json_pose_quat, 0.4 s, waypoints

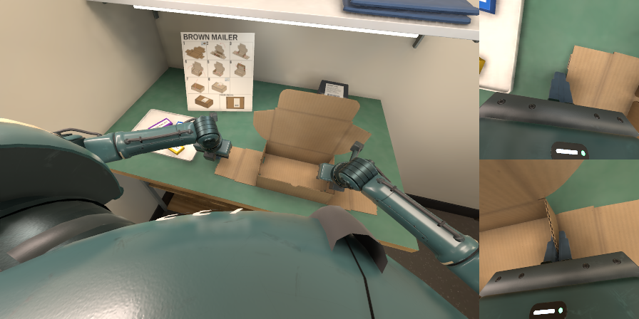R 528 -103 18, 52 8 -85, 15 -99 0, 2. L 455 280 15, 33 10 -94, 15 -99 -5, 0. Base. Head 24 53. Camera 93 31 569, 55 24 -80, 41 -91 0
{"right": {"position": [0.528, -0.103, 0.018], "rotation": [0.022, -0.959, -0.073, -0.272], "gripper": 0.002}, "left": {"position": [0.455, 0.280, 0.015], "rotation": [0.039, -0.982, -0.071, -0.169], "gripper": 0.000}, "base": [0.000, 0.000, 0.000], "head": [0.421, 0.932]}

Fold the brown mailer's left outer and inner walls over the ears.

{"right": {"position": [0.526, -0.108, -0.002], "rotation": [0.016, -0.962, -0.068, -0.264], "gripper": 0.000}, "left": {"position": [0.459, 0.263, 0.030]}}
